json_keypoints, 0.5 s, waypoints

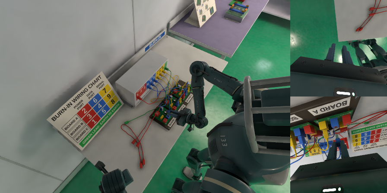R 392 -141 102, 90 -5 -43, 6 100 1, 13. L 380 380 292, 8 -3 -100, -38 -92 0, 22. Base. Camera 251 398 1055, 30 -48 -82, -84 -54 1
{"right": {"points": [283.9, -134.4, 154.0, 390.7, -157.3, 101.6, 392.8, -124.3, 101.9]}, "left": {"points": [371.0, 383.8, 412.0, 372.5, 360.9, 292.3, 388.5, 399.6, 292.5]}, "base": [0.0, 0.0, 0.000]}

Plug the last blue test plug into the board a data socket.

{"right": {"points": [281.2, -133.1, 133.3, 389.4, -152.9, 83.5, 390.9, -125.6, 83.5]}, "left": {"points": [371.1, 383.7, 412.0, 372.5, 360.8, 292.3, 388.5, 399.6, 292.4]}}
